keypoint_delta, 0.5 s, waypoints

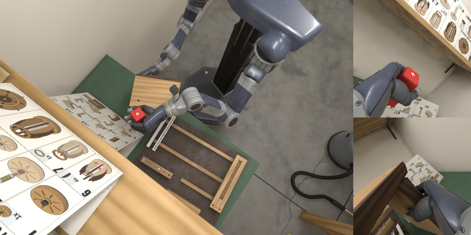R -159 1035 374, -9 32 -94, -100 -3 9, 22, tips 15 25 125, 21 62 125, 4 62 125, -13 61 122, -28 60 109. L -174 799 202, -94 23 24, 27 13 95, 9, tips 18 -29 122, 20 -59 123, 5 -47 122, -12 -53 121, -28 -70 109. Base. Camera 2103, 0 97 24, 100 0 0

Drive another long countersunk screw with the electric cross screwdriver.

R500499500486499502517501499t507540483i499481493m500492497r500496499l501497499 L518593420496500486502504503t504476492i500511497m500501499r500501500l500502500 B500500500
